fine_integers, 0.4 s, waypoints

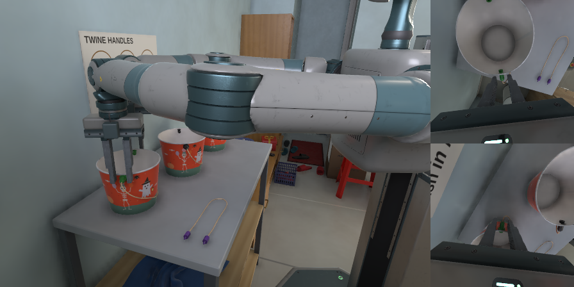R 768 -119 142, 0 1 -100, -99 -11 0, 30. L 743 96 143, 0 0 -100, -99 -11 0, 30. Base. Camera 507 700 470, -1 -94 -35, -100 0 2
76825,-11912,14215,-23408,20918,133,3006,74296,9601,14348,23336,-20988,64,2990,0,0,0

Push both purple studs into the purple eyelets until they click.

75480,-10817,18256,-23127,21230,131,3006,74059,11263,18207,24922,-19058,51,2990,1,1,0
